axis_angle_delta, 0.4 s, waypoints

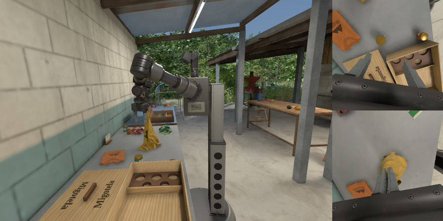R 507 -167 292, 0 -1 -100, -97 -24 0, 4. L 421 294 338, 1 -1 -100, -90 45 -1, 75. Base. Camera 69 1284 602, 17 -97 -19, -99 -16 -5

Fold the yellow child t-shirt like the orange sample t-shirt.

right position: 0.0 0.1 0.2; rotation: 0.48 -0.32 -0.82 0.1; gripper: 0.0
left position: 0.0 0.0 0.2
base: 0.0 0.0 0.0
